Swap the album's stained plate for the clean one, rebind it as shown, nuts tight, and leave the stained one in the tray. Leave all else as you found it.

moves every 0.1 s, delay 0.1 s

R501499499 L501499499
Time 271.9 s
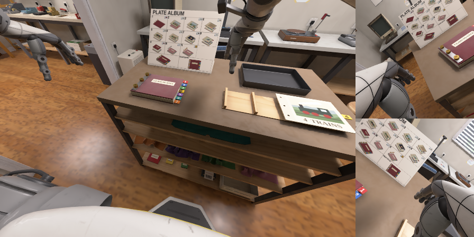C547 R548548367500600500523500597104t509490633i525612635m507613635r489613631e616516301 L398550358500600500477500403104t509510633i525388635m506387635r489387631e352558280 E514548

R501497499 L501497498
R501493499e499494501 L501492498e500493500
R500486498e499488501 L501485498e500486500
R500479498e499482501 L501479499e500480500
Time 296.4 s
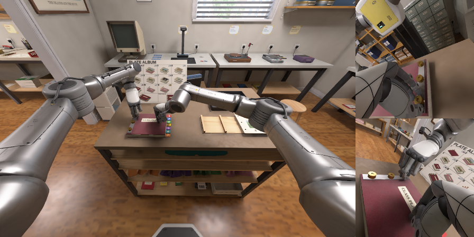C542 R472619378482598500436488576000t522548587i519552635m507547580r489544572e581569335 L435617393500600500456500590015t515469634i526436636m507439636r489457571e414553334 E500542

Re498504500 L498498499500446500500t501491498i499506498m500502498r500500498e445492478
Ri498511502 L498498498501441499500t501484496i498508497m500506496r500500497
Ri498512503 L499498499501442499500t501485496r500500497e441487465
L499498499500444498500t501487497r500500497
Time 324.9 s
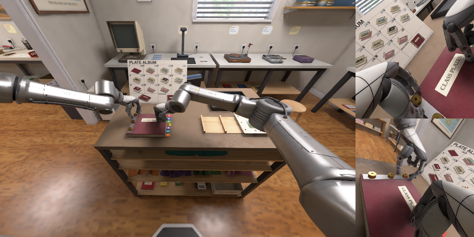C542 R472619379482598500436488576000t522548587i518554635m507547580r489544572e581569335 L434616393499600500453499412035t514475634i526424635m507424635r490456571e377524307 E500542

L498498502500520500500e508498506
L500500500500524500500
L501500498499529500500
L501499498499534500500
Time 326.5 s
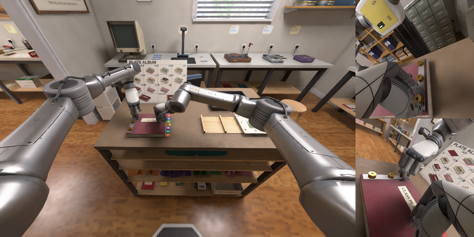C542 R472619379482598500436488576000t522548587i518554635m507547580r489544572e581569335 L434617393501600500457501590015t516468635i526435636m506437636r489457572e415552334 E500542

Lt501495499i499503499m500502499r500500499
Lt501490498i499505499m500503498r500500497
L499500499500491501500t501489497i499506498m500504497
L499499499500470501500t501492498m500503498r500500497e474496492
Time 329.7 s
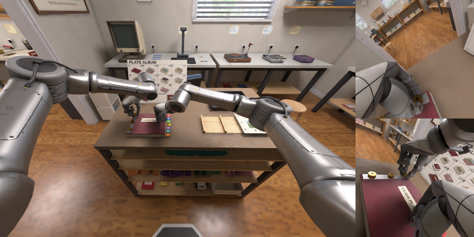C542 R472619379482598500436488576000t522548587i518554635m507547580r489544572e581569335 L433616393501600500598499518012t516466634i526436636m506439635r488454560e408536331 E500542

L501499500500499501500t500490497
Lt500490497m500505498
Lt499490497
Lt500486496i498510497m500507497
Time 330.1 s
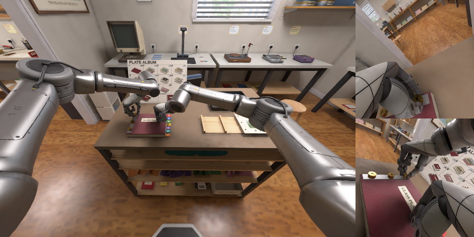C542 R472619379482598501436488576000t522548587i518554635m507547580r489544572e581569335 L434616393500600500596500526012t516465634i526436636m506438636r488454560e410537332 E500542

Lt500482494i498512496m500508496
Ri499510502 Lt500482494m500509496
L500498501t500482494
L500497501t500482494
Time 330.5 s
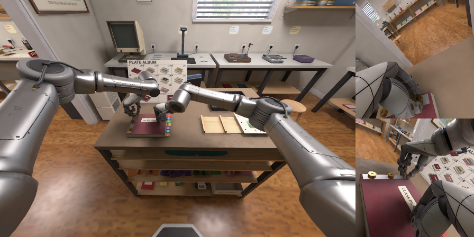C542 R472619379482598501436488576000t522548587i518554635m507547580r489544572e581569335 L434616393500600500597500526011t516465634i526436636m507439635r488454560e410537332 E500542

L500495501t500482494
L500495500t500482494m499508496
Ri498510502 L500496500t500482494
Lt499487496i498509497m499506498
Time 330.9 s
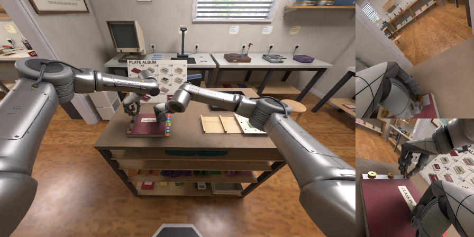C542 R472619379482598500436488576000t522548587i518554635m507547580r489544572e581569335 L434615393500600500597500526011t516465634i526436636m507439635r489454560e410537332 E500542

Lt499488497m500505498
Lt499488496
Lt499488496
Lt499487496i498508497
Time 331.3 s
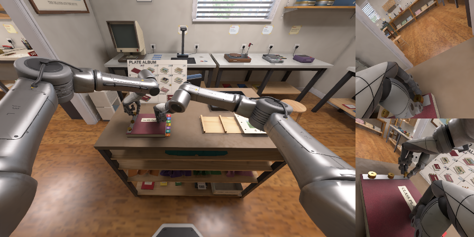C542 R472619379482598500436488576000t522548587i518554635m507547580r489544572e581569335 L434614393500600500597500526012t516466634i526436636m507439636r488454560e410536331 E500542

L501499500t500487496
Lt500487496m499504498
Lt500487496
Lt499487496
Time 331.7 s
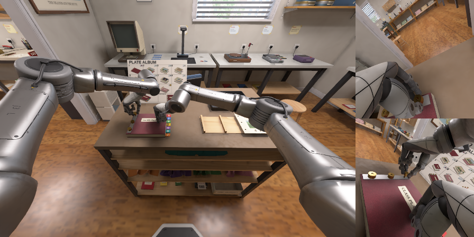C542 R472619379482598500436488576000t522548587i518554635m507547580r489544572e581569335 L434614393500600500597500526012t516466634i526436636m507439635r489454560e410536332 E500542

Lt499487496
Lt499488496
Ri498509502 L498497499t499489497i499507497m500503498e504495501
L495495500500501500500t499491498m500502499e503489499
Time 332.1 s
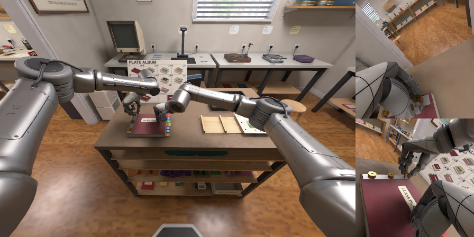C542 R472619379482598500436488576000t522548587i518554635m507547580r489544572e581569335 L434614393500600500597500526012t516466634i526436636m506439635r488454560e410536332 E500542

L490495500500518500500t499491498i499506498e490483493
L484498499500539500500t499491498e469484484
Ri499508501 L479499499500552500500t499490497e452491476
L478500499500556499500t499489497i498507498m500503499e446495470
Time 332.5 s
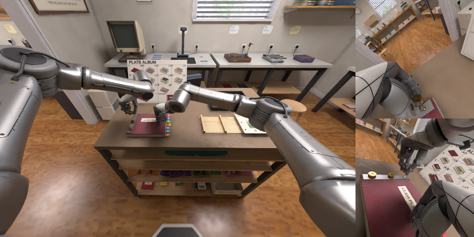C542 R472619378481598500436488576000t522548587i518555635m507547580r489544572e581569335 L429613393499600500600501491012t516466634i526436635m507439635r488454560e404530328 E500542

L478503499500557499500t499489497
L480506499501556499500t499489497
L483510499501556499500t499489497e453507463
L486515499501557499500t499489497i499508497e461506465
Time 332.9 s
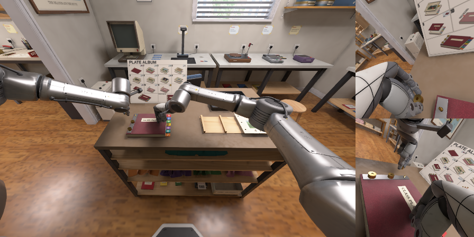C542 R472619379482598501436488576000t522548587i518554635m507547580r489544572e581569335 L421615393499600499563500422012t516466634i525436636m507439636r488454560e383529314 E500542

L490517499501557499500t499490497
L493517499501555499500t498490497
Ri499509502 L497514499501538498500t498490497
L499512500501517498500t498489497i499507498
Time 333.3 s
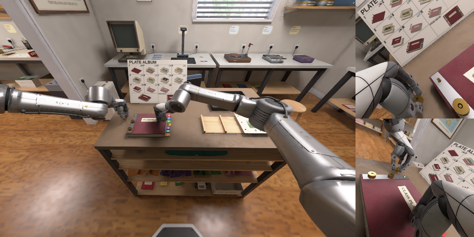C542 R472619379482598501436488576000t522548587i518554635m507547580r489544572e581569335 L417622393499600499491499400012t516466634i526436635m507439635r488454560e371531303 E500542

L500509500t498489497
L501506500t499491497i499506498m500502499
L500503499500500500500t499496499i499503499m500501500
L501501500t500501500i499500500m500499500
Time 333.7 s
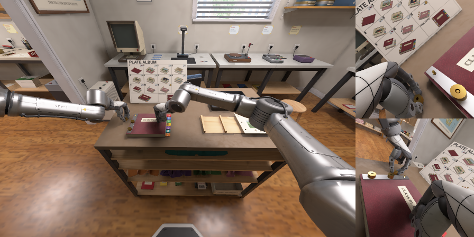C542 R472619379482598501436488576000t522548587i518554635m507547580r489544572e581569335 L417625393500600500483500401012t516466634i526436635m507439636r488454560e369533302 E500542

Ri498510502 Li500499500
Lt500501500m500499500
Li500499500m500499500
Lt500502500i500497500m500497500
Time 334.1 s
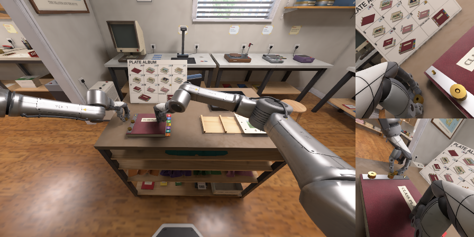C542 R472619379482598501436488576000t522548587i518554635m507547580r489544572e581569335 L417626393500600500483500401015t516468634i526435636m507438636r488454560e369533302 E500542

Lt499506500i500493500m500492500r500501502
Lt499505500i500493500m500491500r500501506
Lt500502500i500496500r501503507
Lt500499500r501502507
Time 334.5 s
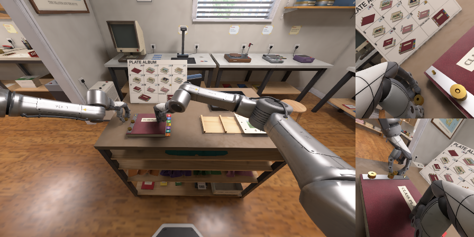C542 R472619379482598501436488576000t522548587i518554635m507547580r489544572e581569335 L417626393500600500483500401027t515473634i526428636m507430636r489455564e369533302 E500542

Lt500498500r500501505
Lr500500504
hold
hold
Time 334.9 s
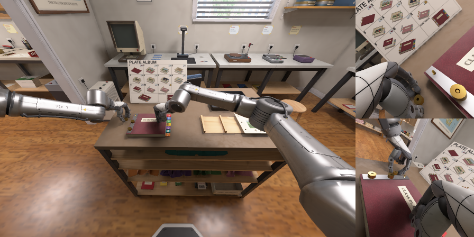C542 R472619379482598501436488576000t522548587i518554635m507547580r489544572e581569335 L417626393500600500483500401027t515471634i526428636m507428636r489457571e369533302 E500542

hold
Ri498510502
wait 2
L501496499t500502500i499498500m500498500
L501493499500501500500t499503500i499496500m500496500
L501492500500505500500
L501495500500509500500i500498500
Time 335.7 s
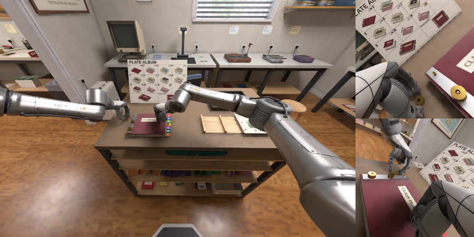C542 R472619379482598501436488576000t522548587i518554635m507547580r489544572e581569335 L417624393500600500482500402031t515473634i525426636m507425636r489457571e369532302 E500542

L501497500500511500500
Ri498510502 L501497499500511500500e507489505
L501497499500511500500
L501496499500512500500
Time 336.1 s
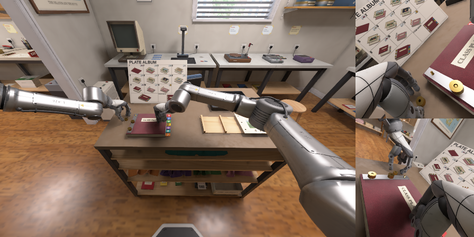C542 R472619379482598500436488576000t522548587i518554635m507547580r489544572e581569335 L417623393500600500467500406033t515474634i525424636m507424636r489457571e370529302 E500542

L502497499500512500500
L501497500500511500500
L499497501499511501500e525475515
L501496501500512501500
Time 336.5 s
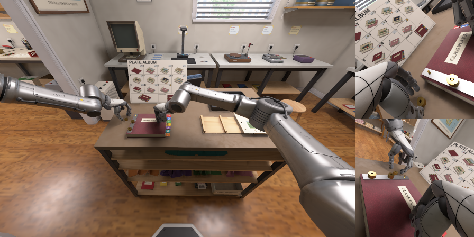C542 R472619379482598501436488576000t522548587i518554635m507547580r489544572e581569335 L417622393500600500452500412033t515474634i525424636m507424636r489457571e375522304 E500542

L504495499500514501500
L503494496500517500500
Ri498510502 L501493496499518500500
L502492497499519500500
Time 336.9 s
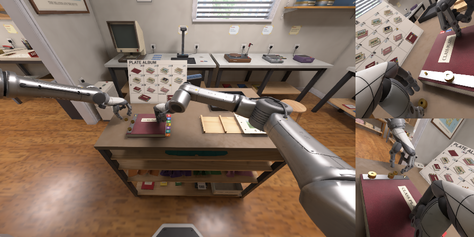C542 R472619379482598501436488576000t522548587i518554635m507547580r489544572e581569335 L417620393500600500434500425033t515474634i525424636m507424636r489457571e374523305 E500542

L504492498500521500500
L506489496500528500500
L508487493499535500500e506522512
L511488491499542500500e513523518
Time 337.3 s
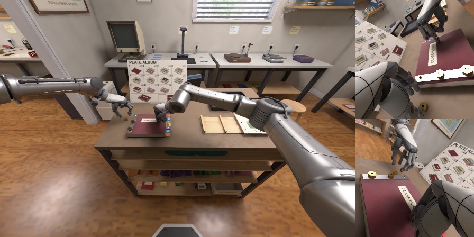C542 R472619379482598501436488576000t522548587i518554635m507547580r489544572e581569335 L419616392500600501412500452033t515474634i525424636m507424636r489457571e371533304 E500542

L513492490499547500500e522522526
L514496489499552500500
L515498488499555500500
L515501487499557501500e544516537
